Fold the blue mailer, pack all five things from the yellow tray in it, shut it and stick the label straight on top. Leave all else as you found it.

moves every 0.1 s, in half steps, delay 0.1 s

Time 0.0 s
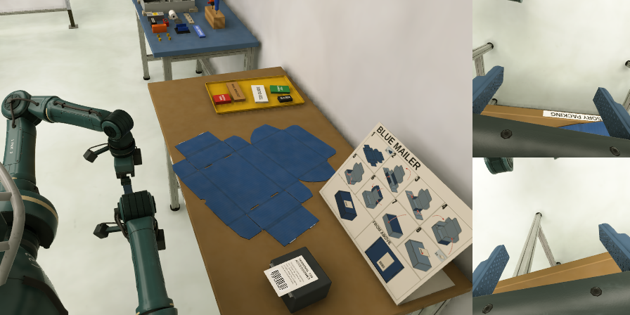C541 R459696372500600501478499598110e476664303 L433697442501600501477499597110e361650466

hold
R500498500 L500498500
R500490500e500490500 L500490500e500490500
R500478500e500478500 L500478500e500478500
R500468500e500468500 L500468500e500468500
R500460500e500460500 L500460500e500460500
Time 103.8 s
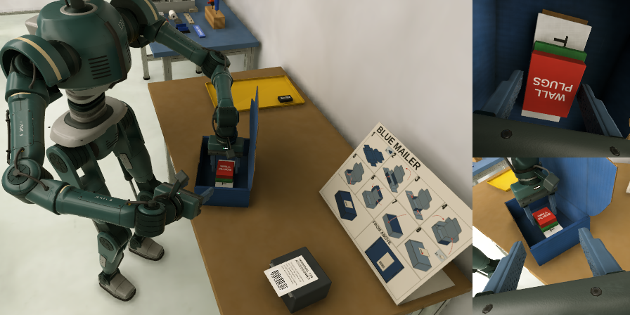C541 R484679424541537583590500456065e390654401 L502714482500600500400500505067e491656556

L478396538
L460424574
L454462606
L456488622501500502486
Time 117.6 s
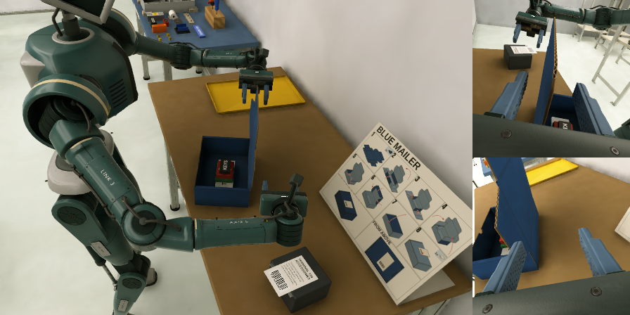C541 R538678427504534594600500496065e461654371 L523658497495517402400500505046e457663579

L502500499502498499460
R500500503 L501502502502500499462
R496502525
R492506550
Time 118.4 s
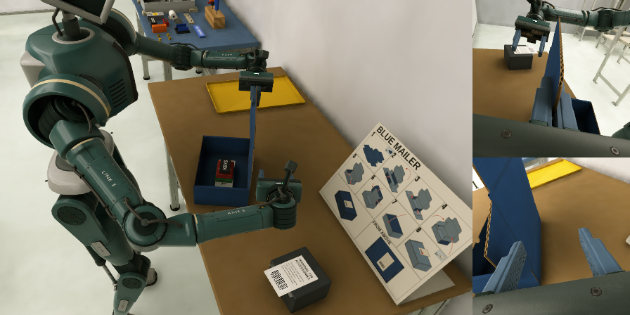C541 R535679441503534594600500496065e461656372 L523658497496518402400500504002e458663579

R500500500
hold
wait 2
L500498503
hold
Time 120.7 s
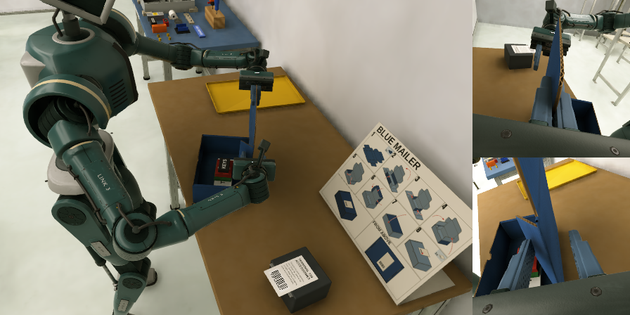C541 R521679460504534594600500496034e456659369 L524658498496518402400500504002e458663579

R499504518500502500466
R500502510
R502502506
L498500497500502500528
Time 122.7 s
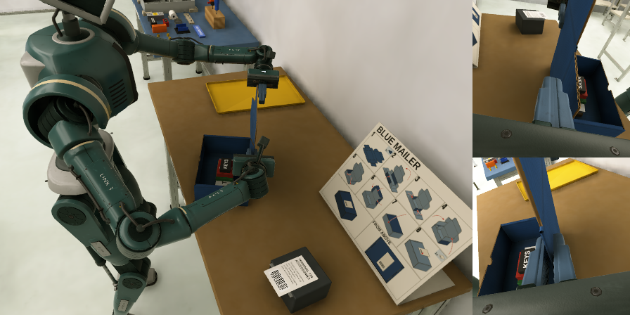C541 R521680463503534594600500496008e457659370 L530678521495533406400500505000e459659580

L496520491
hold
hold
hold
L481500514
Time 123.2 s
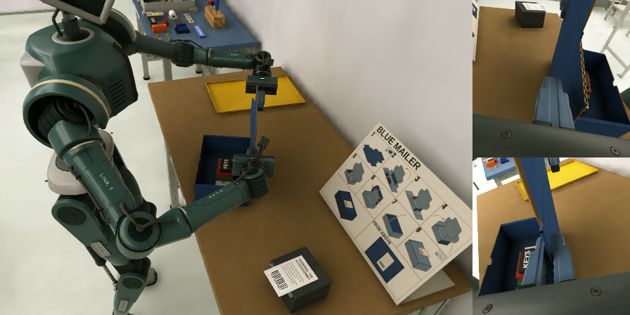C541 R521680463503534594600500496008e457659370 L530679520495535406400500505000e458660580

L461500524
L446500518
L442500496498500501500
L445500476e458504531
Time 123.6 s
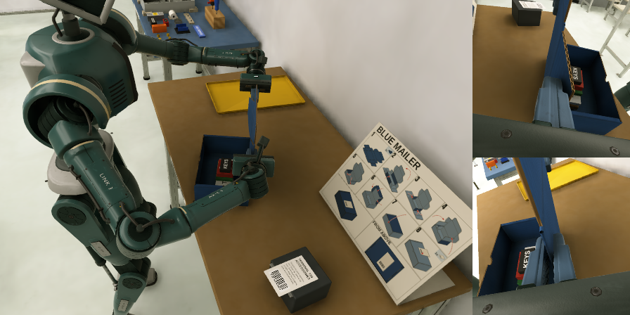C541 R520680463502534594600500498008e457659370 L522679523496535406400501505000e449662588

L452502461
R503500498499508496500 L463502453500502500500
R499502498500508490500 L468504454499502496500
R489502498499508478500 L469510471499502488500
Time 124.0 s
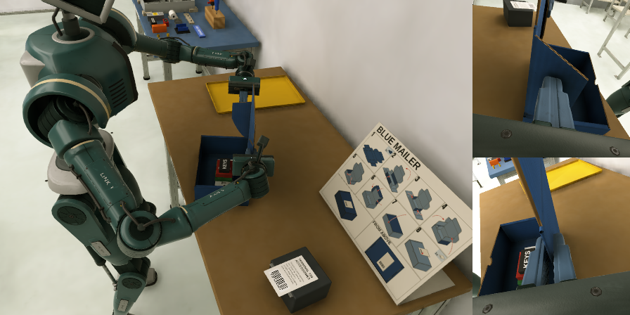C541 R520680463502534594600498499008e456659369 L514679516496534406400501504000e444663591

R477506499498508467500 L466516488498502484500
R470508500498508460500 L462522496499502481500
R470512500499506458500 L463526497499502481500
R471514501499506458500 L466530498500500480500
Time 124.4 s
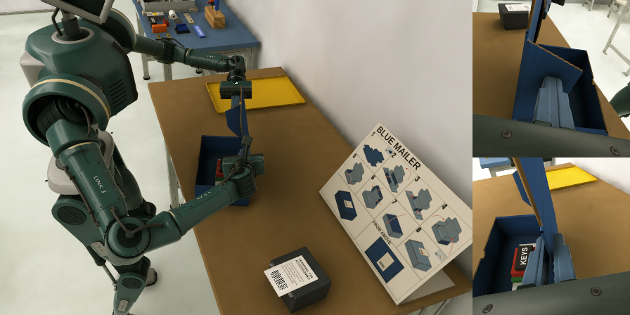C541 R514681463511533594597476498008e449660364 L507682514500534406401513505000e436665595

R471518501499506458500 L470532497500500480500
R471520501499506458500 L472534499500500480500
R474522502499506458500 L474536499497502480500
R476526501499504458500 L476538498499502478500
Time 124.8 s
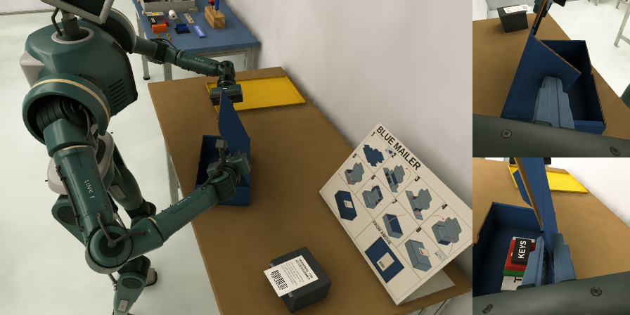C541 R507684463520530593586448498008e440663361 L500688514505533406404527504000e429668597

R478528501499504458500 L480538497500500480500
R478530501501504457500 L483540497500500480500
R481530501500504460500 L487538502499500481500
R487526502501504467500 L502526526499502486500
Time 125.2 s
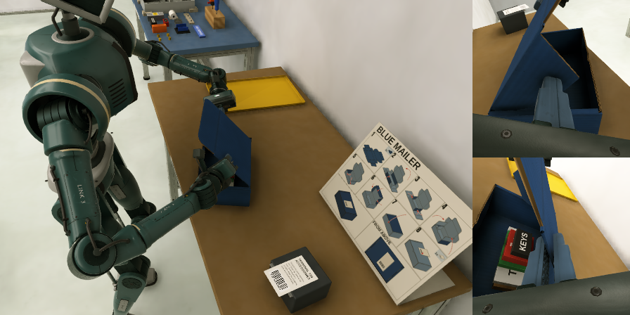C541 R501689464529524593567425498008e431668361 L496695514510531406409541504000e422670597

R491520502501504474500 L516506553500500490500
R496516501501502482500 L530468560
R496512501502500486500 L533434548501496502500
R497508500503500490500 L531408525511484512500
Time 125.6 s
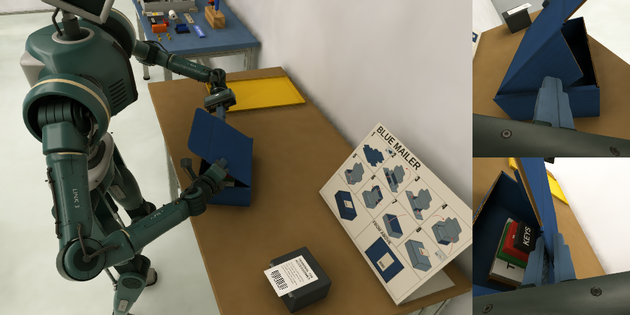C541 R499693464533520592553415499008e426673363 L500693524512531406411546504000e423667599

R500504500 L522400499518468521500
R500502500503500498500 L511400477523460525500
L504412465522460526500
L490434450521462525500e526440515
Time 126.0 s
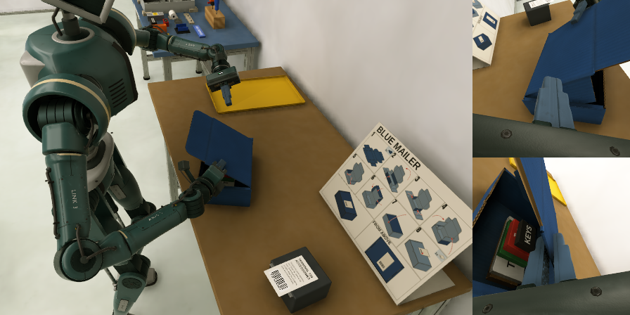C541 R498693464534519592550413499008e425674363 L503673523527546415406534489000e424652607

R503500500 L474462435519464526500e538462502
L463480426518464524500
L461488420519464523500
L459494418521462525500
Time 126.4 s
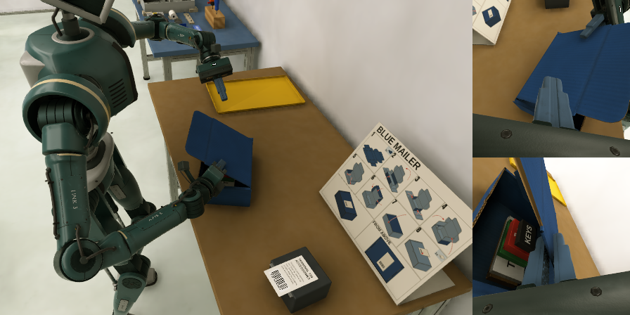C541 R498693464534519592550413499008e425674363 L497665507538564433408519466000e436648604

L459500414522460526500
L456508410523456525500
L456520410523456525500e636502358
L457534415522460523500e611492354
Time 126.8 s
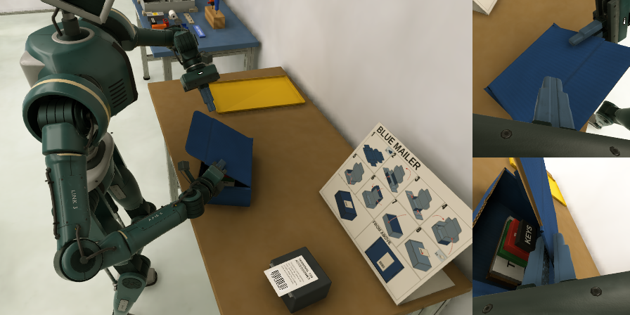C541 R498693464534519592550413499008e425674363 L489665490542578453417512445000e463651581

L460544422516470518500e574502371
L466542433510482510500
L474532452
L486520471
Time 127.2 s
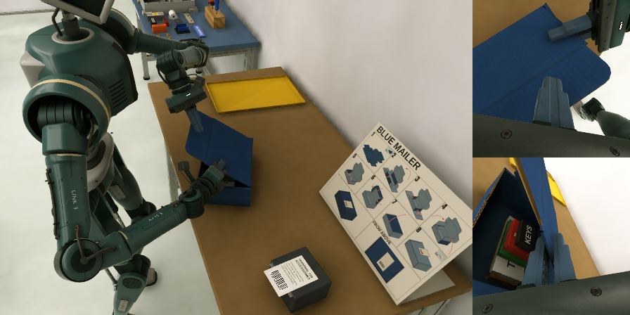C541 R498693464534518592550413499008e425674363 L481674475540586470428509432000e474652559

L493510488
hold
hold
hold
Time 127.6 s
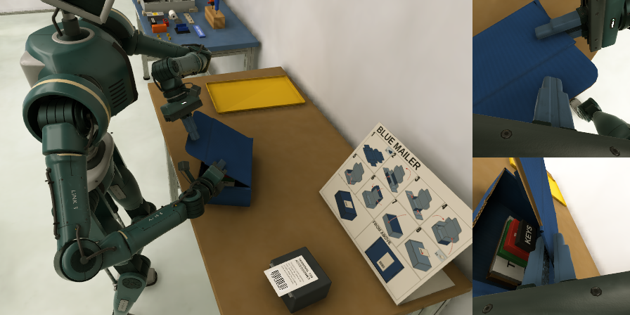C541 R498693464533518592550413499008e425674363 L479675472540587470428509431000e474653558

L487524499
L476548501
L478562501
L488564501500500503500
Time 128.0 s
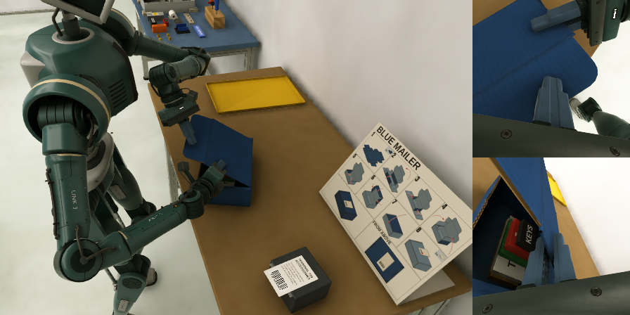C541 R498694464533518592549413500008e425674364 L476683472540586469428509431000e472658559

R504494499504502502500 L507566500
L524562499
R503494500 L539552499
R501496502504502499500 L539540499
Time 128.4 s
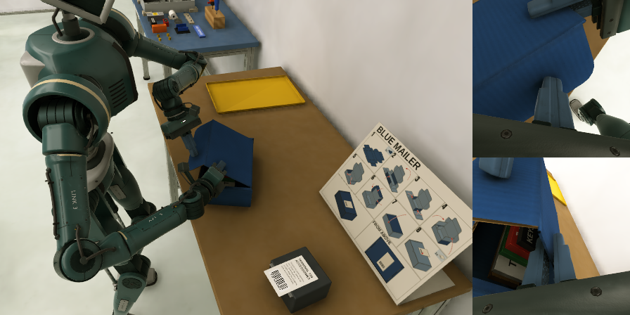C541 R499694464534519592549413499007e425674364 L480694472540586469428509431000e468662562

R495502504504500492500 L523530501
R492506503504500485500 L501526502
R491510504504500482500 L491524502
R490512503504500482500 L487522502
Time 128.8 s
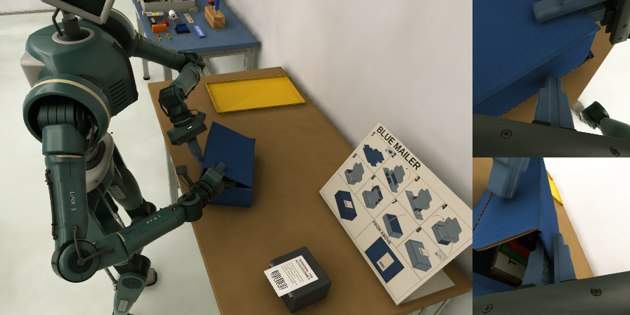C541 R498696464536515592541409499008e421678366 L482698472539586469428508432000e467663563

R490514503503500483500 L486516508
R491512504503500483500 L485504516
R492508503 L485474533
L488446544
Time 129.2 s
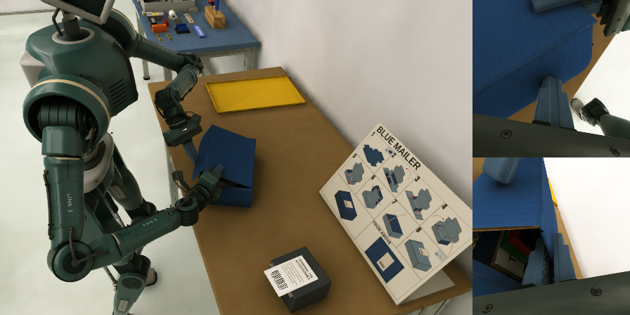C541 R497699464538512592531405500008e417682369 L478698475539587469428508431000e466664565

L509434543
L532442536
L554474530
L562506524
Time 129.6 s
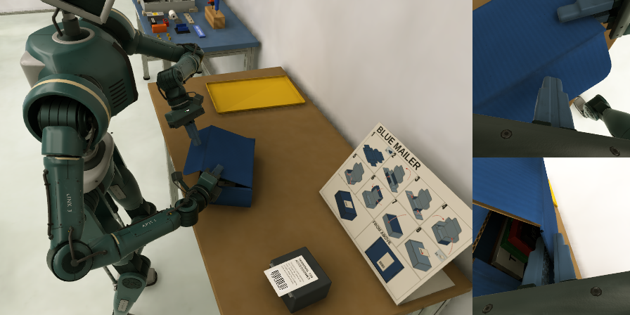C541 R497699464538512592531405500008e417682369 L483688483539587469428508431000e466657573

L545528517
L519532509
L505524504
hold
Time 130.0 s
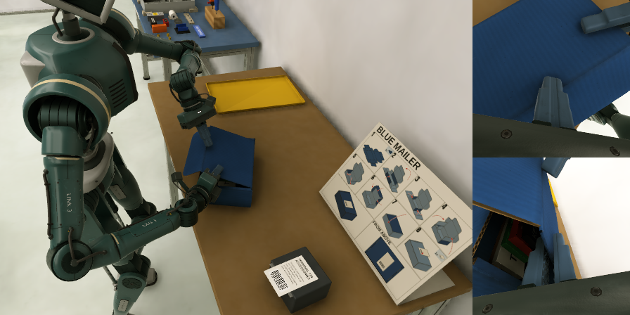C541 R497699464538512592530405500008e416682370 L489692485539587469427508432000e463658576

hold
hold
L499476496
R498492501505498504500 L494446489e527470480
R503486500504498512500 L482428476
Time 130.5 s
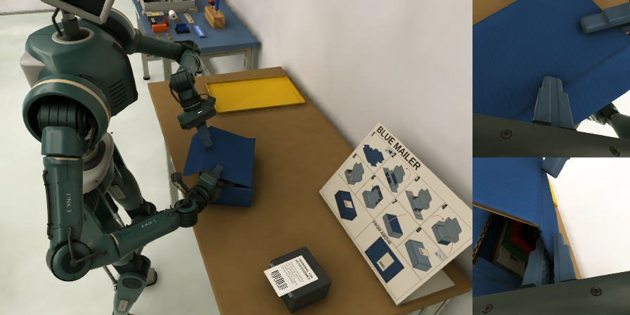C541 R497699464538512592531405500008e417682369 L489689485539587469428508431000e465655574

R507476500505498524500 L472440469
R510470500504500529500 L460466455
R512474499503500528500 L453494450
R507482500503500518500 L461528457
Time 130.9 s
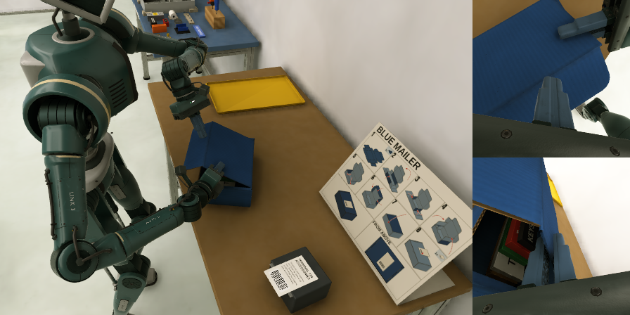C541 R498694464534518592549413499008e424674364 L481679476539587469428508431000e472653563

L479550471
L502560486
L518556494
L530544497
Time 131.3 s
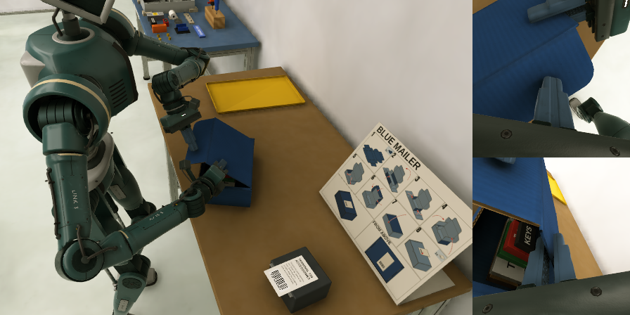C541 R499693464534519592552415499007e425673363 L479689472539587469428508431000e470659561

L533530498
L533522498
R501496502 L532516499
L523512501
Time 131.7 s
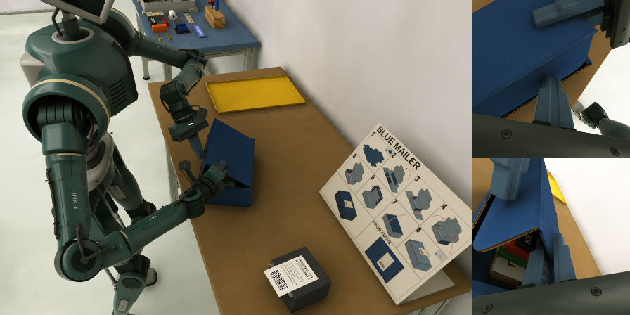C541 R499693464534519592551414499007e425673363 L485694471539587469427508432000e470659562

hold
hold
hold
R492504503503498490500 L498514501
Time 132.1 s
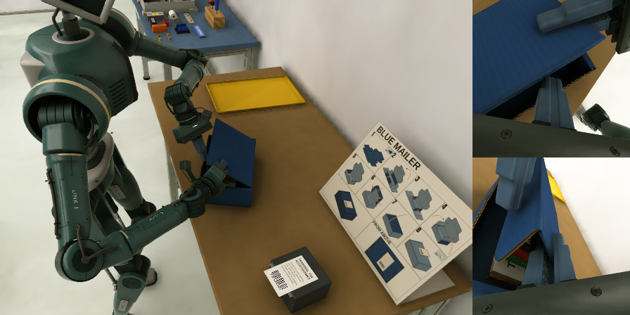C541 R499693464535519592551414498007e426673363 L487695471539587469427508432000e470659562

R488510504503498483500 L491524502
R487514502503498480500 L487528502
R488514504503498480500 L488524501
R490514503503498480500 L488520501
